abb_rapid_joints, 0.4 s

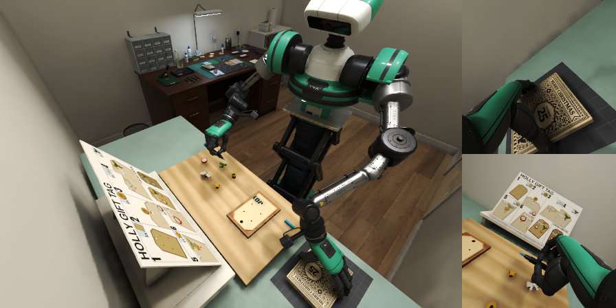R joints 24 39 -30 120 11 -64 52, 544 -154 1008, 39 17 -90, 92 -8 38, 1, tips 18 35 107, 19 56 109, 7 46 62, -10 44 55, -22 42 50. L joints 70 27 -83 52 36 -87 114, 616 331 864, 5 6 -100, -16 -99 -7, 96, tips 15 21 118, 21 -116 118, 5 -114 121, -12 -115 117, -28 -106 101. Torso joints 324. Base. Camera 953 272 1543, -56 -48 -67, -65 76 0
T_ROB_R: MoveAbsJ [23.9,38.9,-29.5,119.8,10.6,-63.8,52.3], vmax, fine, tool0;
T_ROB_R: g_MoveTo 0.7;
T_ROB_R: Set_thumb [18.3,35.0,106.7];
T_ROB_R: Set_index [18.7,56.1,108.6];
T_ROB_R: Set_middle [6.6,45.5,62.1];
T_ROB_R: Set_ring [-10.4,43.6,55.3];
T_ROB_R: Set_little [-22.0,42.3,50.5];
T_ROB_L: MoveAbsJ [70.3,26.9,-83.2,51.5,36.4,-87.2,113.5], vmax, fine, tool0;
T_ROB_L: g_MoveTo 96.0;
T_ROB_L: Set_thumb [14.9,21.3,118.0];
T_ROB_L: Set_index [20.9,-115.9,118.5];
T_ROB_L: Set_middle [4.5,-114.0,121.5];
T_ROB_L: Set_ring [-12.5,-114.8,117.3];
T_ROB_L: Set_little [-27.7,-105.9,101.2];
Set_torso [323.7];
Set_base [0.0,0.0,0.0];

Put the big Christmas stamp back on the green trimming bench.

T_ROB_R: MoveAbsJ [23.8,39.0,-29.4,120.0,10.7,-63.8,52.3], vmax, fine, tool0;
T_ROB_R: g_MoveTo 0.0;
T_ROB_R: Set_thumb [19.5,50.8,97.1];
T_ROB_R: Set_index [21.5,41.9,99.3];
T_ROB_R: Set_middle [6.6,45.5,62.2];
T_ROB_R: Set_ring [-10.6,43.6,55.8];
T_ROB_R: Set_little [-21.5,42.3,50.8];
T_ROB_L: MoveAbsJ [70.2,27.6,-82.7,52.7,36.6,-87.6,113.5], vmax, fine, tool0;
T_ROB_L: Set_thumb [13.4,5.3,123.0];
T_ROB_L: Set_index [20.3,-102.0,123.3];
T_ROB_L: Set_middle [5.4,-103.7,123.1];
T_ROB_L: Set_ring [-12.4,-109.9,119.3];
T_ROB_L: Set_little [-27.8,-105.9,101.5];
Set_base [-0.1,0.0,0.0];
